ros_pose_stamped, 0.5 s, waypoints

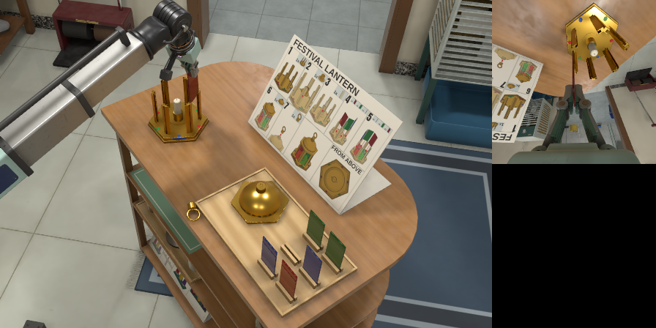R 741 -462 1045, 34 -8 -94, 24 97 0, 2. Camera -423 -776 2028, 66 9 -75, 16 -99 2
pose: {position: {x: 0.7413, y: -0.4618, z: 1.0452}, orientation: {x: 0.119, y: 0.977, z: -0.021, w: 0.177}}
gripper: {position: 0.0018}

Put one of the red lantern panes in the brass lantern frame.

pose: {position: {x: 0.7414, y: -0.4619, z: 0.9878}, orientation: {x: 0.119, y: 0.977, z: -0.021, w: 0.177}}
gripper: {position: 0.0000}
